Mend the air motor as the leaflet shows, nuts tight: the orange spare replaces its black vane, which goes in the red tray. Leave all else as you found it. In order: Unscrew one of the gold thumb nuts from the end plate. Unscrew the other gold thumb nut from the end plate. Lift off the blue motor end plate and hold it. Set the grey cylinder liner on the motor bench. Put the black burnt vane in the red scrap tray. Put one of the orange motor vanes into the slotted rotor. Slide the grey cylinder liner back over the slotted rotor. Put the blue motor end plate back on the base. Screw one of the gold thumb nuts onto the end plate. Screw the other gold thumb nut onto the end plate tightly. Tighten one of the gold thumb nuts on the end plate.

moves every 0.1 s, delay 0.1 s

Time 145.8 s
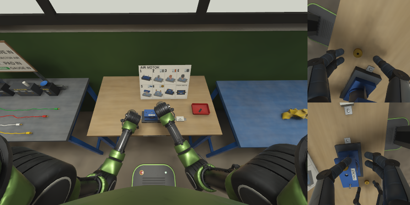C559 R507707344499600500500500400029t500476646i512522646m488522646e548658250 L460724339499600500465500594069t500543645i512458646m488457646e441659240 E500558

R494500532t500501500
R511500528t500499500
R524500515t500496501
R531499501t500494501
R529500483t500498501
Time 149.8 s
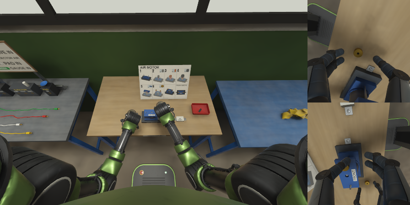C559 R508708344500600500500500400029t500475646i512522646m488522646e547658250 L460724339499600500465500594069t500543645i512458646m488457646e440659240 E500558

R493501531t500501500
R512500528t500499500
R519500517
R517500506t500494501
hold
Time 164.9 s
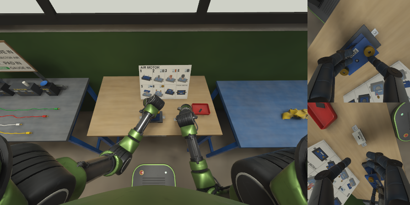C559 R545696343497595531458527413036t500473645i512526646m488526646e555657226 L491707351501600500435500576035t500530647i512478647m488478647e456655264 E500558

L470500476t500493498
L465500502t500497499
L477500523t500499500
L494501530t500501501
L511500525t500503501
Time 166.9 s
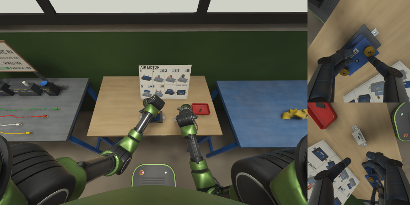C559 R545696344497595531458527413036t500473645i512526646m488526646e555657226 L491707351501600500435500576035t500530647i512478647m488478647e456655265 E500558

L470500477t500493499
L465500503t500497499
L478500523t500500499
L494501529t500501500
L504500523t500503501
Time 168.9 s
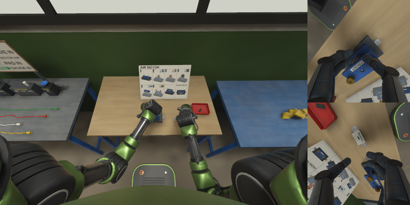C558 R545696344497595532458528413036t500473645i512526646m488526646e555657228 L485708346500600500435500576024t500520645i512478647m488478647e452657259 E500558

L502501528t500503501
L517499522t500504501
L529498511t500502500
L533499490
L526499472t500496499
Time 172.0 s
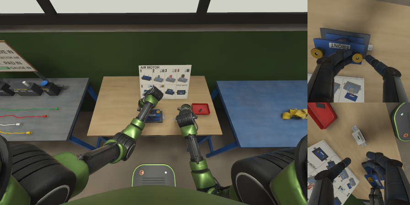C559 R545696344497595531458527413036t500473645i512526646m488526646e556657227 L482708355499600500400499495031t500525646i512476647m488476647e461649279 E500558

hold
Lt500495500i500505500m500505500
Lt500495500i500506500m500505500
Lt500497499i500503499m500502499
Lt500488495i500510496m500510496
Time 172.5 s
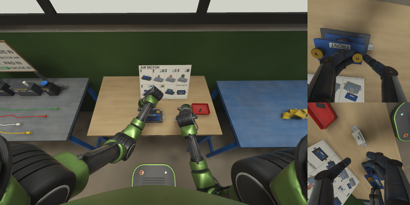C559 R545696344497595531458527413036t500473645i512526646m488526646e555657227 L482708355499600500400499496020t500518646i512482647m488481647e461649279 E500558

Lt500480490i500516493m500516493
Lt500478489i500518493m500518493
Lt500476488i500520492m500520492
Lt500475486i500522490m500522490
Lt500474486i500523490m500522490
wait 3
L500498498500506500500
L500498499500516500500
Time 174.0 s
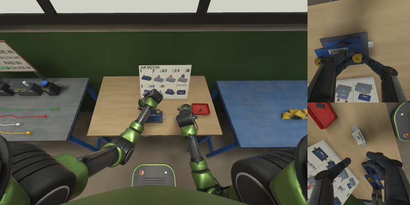C559 R545696344497595531458527413036t500473645i512526646m488526646e556657226 L482709355500600500404500527015t500515644i512484646m488483645e459652274 E500558

L500498499500534501500
L500498499500534501500
L500498499500534500500
L500498499501534500500
L500498499501534500500
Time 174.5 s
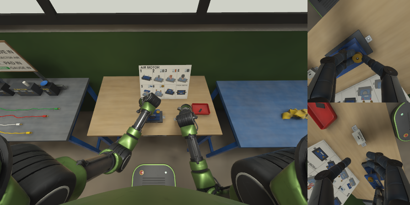C559 R545696344497595531458527413036t500473645i512526646m488526646e556657227 L482709355500600499427500568015t500515644i512484646m488483645e455654267 E500558

L500498499501530500500
L500498499501524500500
L500498499501518500500
L500498499501514500500
L500498498500512500500
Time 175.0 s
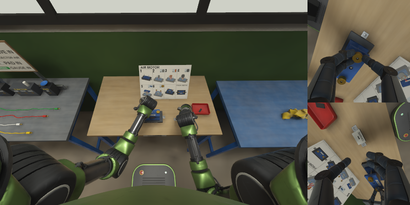C559 R545696344497595531458527413036t500473645i512526646m488526646e556657227 L483709355500600500457500590015t500515644i512483646m488483645e452656262 E500558

L500498498500512500500
L500498498500512500500
L500498498500512500500
L500499499500498500500
hold
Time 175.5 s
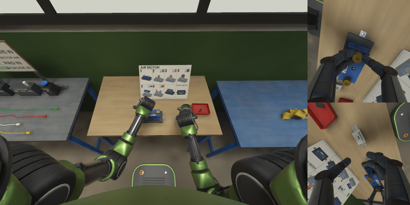C559 R545696344498595531458527413036t500473645i512526646m488526646e556657227 L483709355500600500473500596015t500515644i512484646m488484645e451657260 E500558

hold
Li500523489
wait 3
Lt500479490i500519492m500518493
Lt500492497i500508498m500507498
Lt500501500i500499500m500499500
Lt500502500i500498500m500498500
Lt500502500i500497500m500497500
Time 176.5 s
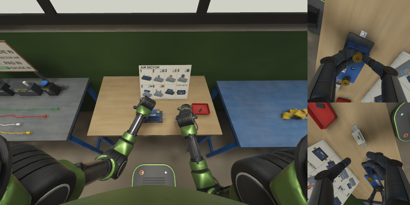C559 R545696344498595531458527413036t500473645i512526646m488526646e556657227 L483709356500600500468500595018t500517644i512482646m488482646e451656261 E500558

Lt500503500i500497500m500496500
Lt500513501i500487500m500488500
Lt500514501i500487500m500488500
Lm500490501
Lt500506500
hold
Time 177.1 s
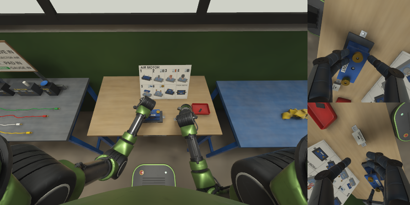C559 R545696344498595531458527413036t500473645i512526646m488526646e556657227 L483709356500600500468500595045t500531645i512469646m488469646e451656261 E500558

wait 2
Lt500500501
R498499499
R488500503497496498500
R475501507495490497500 L499498498
R461502511492485495500 L499489498
R454503513490482495500 L497478498
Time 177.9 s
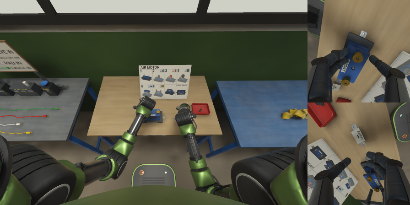C559 R542696345498596529462526411036t500473645i512526646m488526646e555658230 L483708356499600500468500595049t500534646i512467646m488467647e451656261 E500558

R449503515488480495500 L488469496502499500500
R448503515488480495500 L475468491505498500500
R447502515488479496500 L459473485507497500500
R448503514488480497500 L448480481509497501500
R451507513489481498500 L441484478510497501500
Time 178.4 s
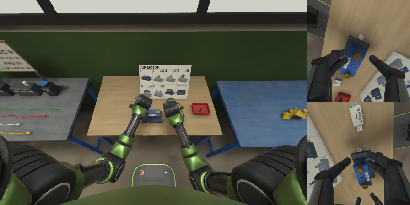C559 R522698351500599513489513402036t500473645i512526646m488526646e551659246 L476698353500600504466496594049t500534646i512467646m488467647e448657256 E500558

R457514512490483499500 L439487478511496501500
R470520509493488500500 L438487478511496501500
R484524505496493500500 L439487478511496501500
R494519501 L441487479511496501500
L444488479511496501500
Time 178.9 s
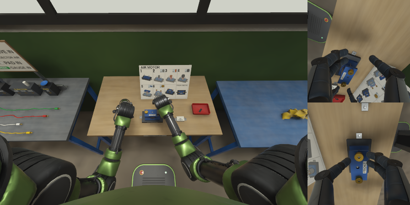C559 R507704355501600500510500401036t500473645i512526646m488526646e545657260 L452693346499598519462482591049t500534646i512467646m488467647e441659236 E500558

L453490482509497501500
L463492486507498500500
R501500499 L478494492
L489497496502499500500
hold
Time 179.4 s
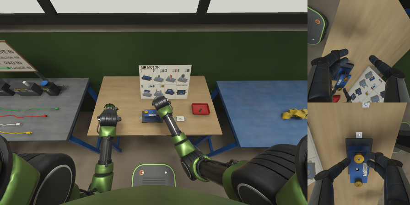C559 R506707356500600500511500401036t500473645i512526646m488526646e544657260 L433689340498595530458472586049t500534646i512467646m488467647e443657223 E500558

hold
hold
hold
hold
hold
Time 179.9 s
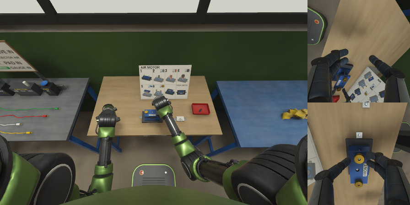C559 R506707356500600500511500401036t500473645i512526646m488526646e544657260 L432688339497595531458471586049t500534646i512467646m488467647e443657222 E500558

L501500499
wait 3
R501502500t500507500i500493500m500493500
R501504500t500511500i500489500m500489500
Rt500503500i500499500m500499500
R501502500t500508497i500493498m500493498
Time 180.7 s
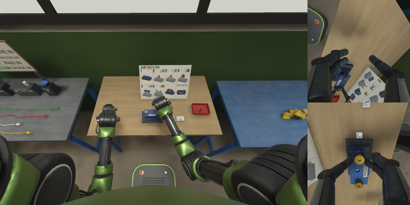C559 R506708356500600500511500401022t500480645i512519647m488519647e545657260 L432689339497595531458471586049t500534646i512467646m488467647e443657222 E500558

Rt500520491i500483494m500484494
Rt500531484i500473489m500474489
Rt500529484i500475489m500474489 L501499499
hold
hold
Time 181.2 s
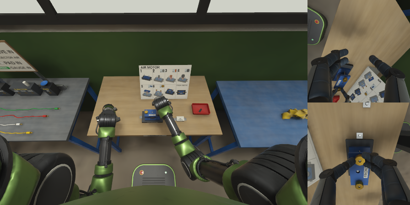C559 R506708356500600500511500401014t500484643i512515645m488517645e544657260 L432689339497595531458471586049t500534646i512467646m488467647e443657222 E500558

R500499499500501501500
R500499499500510501500
R500499499500521500500
R500499499501529500500
R500499499501532500500
R500499499501533500500
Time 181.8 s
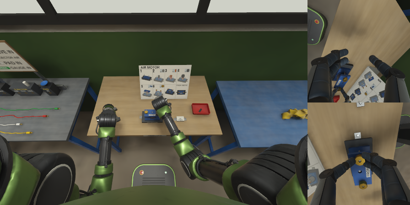C559 R506708356500600499494499400014t500484643i512515645m488517646e543656261 L432688339497595531458471586049t500534646i512467646m488467647e443657222 E500558

R500499499500534500500
R500499499500534500500
R500499499500534500500
R500499499500534499500
R500499499500534499500
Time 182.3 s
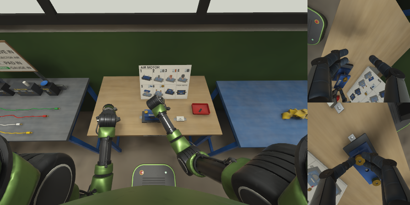C559 R507709356499600500445499416014t500484643i512515645m488517646e539655266 L432689340497595531458471586049t500534646i512467646m488467647e443657222 E500558

R500498499500534499500
R500498499501534500500
R500499499501534500500
R500499499500535500500
R500498500500535499500i500478490m500474488
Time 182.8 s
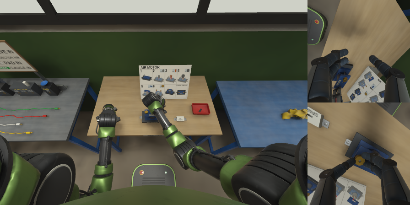C559 R507709355499600500416500446014t500484643i512515645m488517646e536653271 L432689340497595531458471586049t500534646i512467646m488467647e443657222 E500558

R500499500500534499500
R500499500500534499500
R500498500500532500500
R501498500500524500500
hold
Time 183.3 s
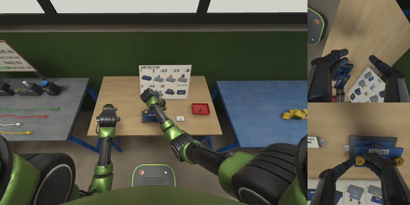C559 R507709355500600500400500491014t500484643i512515645m488516646e532649279 L432689340497595531458471586049t500534646i512467646m488467647e443657222 E500558

hold
hold
hold
R501499499500500500500
hold
hold
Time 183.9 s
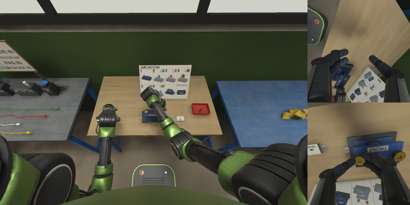C559 R507708355500600500400500502014t500484643i512515645m488517646e532648280 L432689340497595531458471586049t500534646i512467646m488467647e443657222 E500558

hold
R501499499500500500500
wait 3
Rt500526486i500479491m500475488
Rt500513494i500490496m500487495
Rt500499500i500500501m500500501
Rt500498500i500501500m500501500
Rt500498500i500502500m500502500
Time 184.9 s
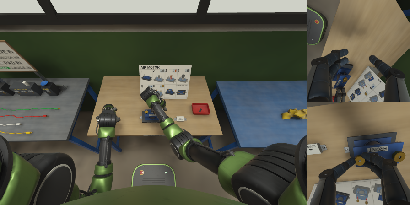C559 R507708355500600500400500501016t500483643i512516646m488518646e532648280 L433689339497595531458471586049t500534646i512467646m488467647e443657222 E500558

R501500499t500498500i500503499m500503499
Rt500498500
hold
Rt500500499i500501500
Rt500501500
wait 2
Rt500498501i500503501m500501501
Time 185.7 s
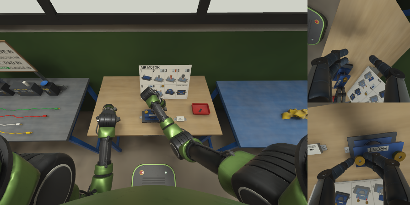C559 R507708355500600500400500501023t500481643i512519645m488521646e532648280 L433689339497595531458471586049t500534646i512467646m488467647e443657222 E500558

R500499500500490500500t500496502m500502501
R500499501500471500500t500495502i500503501
R500499501500454500500
R501499501501444500500i500502500m500501500
R501499500501441500500t500499500
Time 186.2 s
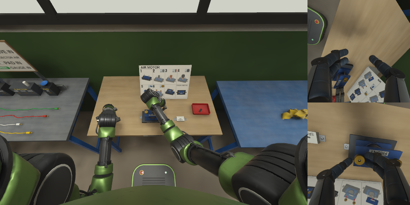C559 R507708355500600499405499469030t500476645i512522646m488523646e533650276 L433689339498595531458471586049t500534646i512467646m488467647e443657222 E500558

R500499500501440500500t500499500i500501500
R500499499501440500500
R500499500501440500500
R500499500501440500500
R500499500501441501500
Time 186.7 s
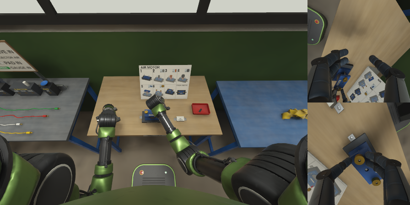C559 R506708356500600499461499408031t500475645i512524646m488524646e540655265 L432689339497595531458471586049t500534646i512467646m488467647e443657222 E500558

R500499500502452501500
R501499500502471501500
hold
hold
R500499499500499500500
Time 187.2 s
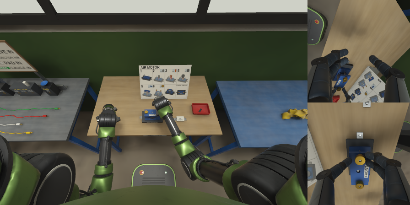C559 R506708356500600500511500401031t500475645i512524646m488524646e544657260 L432689340497595531458471586049t500534646i512467646m488467647e443657222 E500558

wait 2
Rt500505500i500496500m500495500
hold
Ri500496500
Rt500505500i500496500m500495500
Ri500496500m500499500
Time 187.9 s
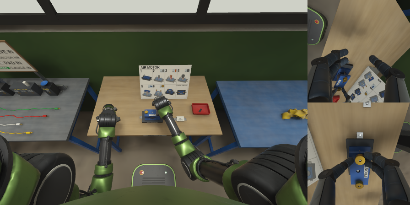C559 R506708356500600500511500401024t500479645i512520646m488520647e545657260 L432689339497595531458471586049t500534646i512467646m488467647e443657222 E500558

Ri500496500m500501500
Rt500506498i500495499m500494498
Rt500516493i500488496m500485495
Ri500488495
Ri500488495
hold
